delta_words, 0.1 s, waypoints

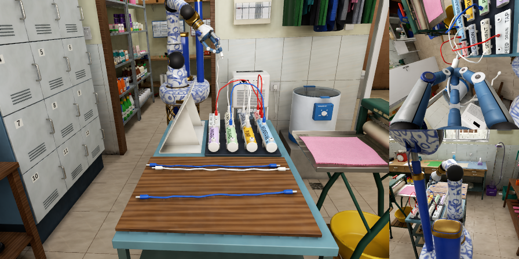R 120 130 1425, 62 75 -24, -42 58 70, 0, tips 0 -8 148, 5 3 146, -8 7 148. Base. Camera 1345, -1 37 93, 100 4 0

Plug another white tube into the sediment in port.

R right 0 tipaway 0 close 1t500508496i493496496m509492494 B500500499
